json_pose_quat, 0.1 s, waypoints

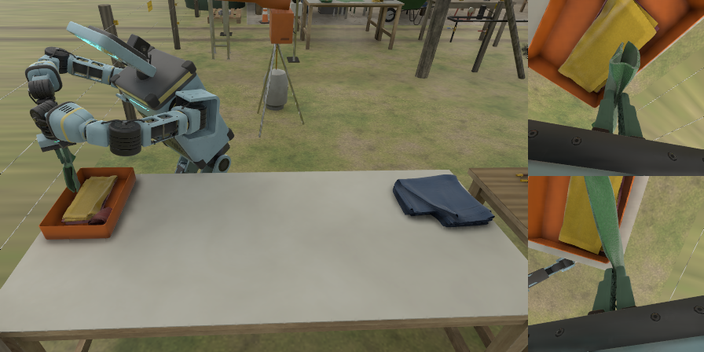R 468 -142 235, 5 17 -98, 98 -22 1, 4. L 510 26 233, -3 -18 -98, 98 -22 1, 8. Base. Camera 731 1312 931, -58 -57 -58, -71 71 1
{"right": {"position": [0.468, -0.142, 0.235], "rotation": [0.052, -0.778, -0.622, -0.072], "gripper": 0.004}, "left": {"position": [0.510, 0.026, 0.233], "rotation": [0.061, 0.777, 0.622, -0.070], "gripper": 0.008}, "base": [0.000, 0.000, 0.000]}

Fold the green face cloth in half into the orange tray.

{"right": {"rotation": [0.052, -0.777, -0.623, -0.072], "gripper": 0.003}, "left": {"rotation": [0.061, 0.778, 0.622, -0.070]}, "base": [0.000, 0.000, -0.002]}
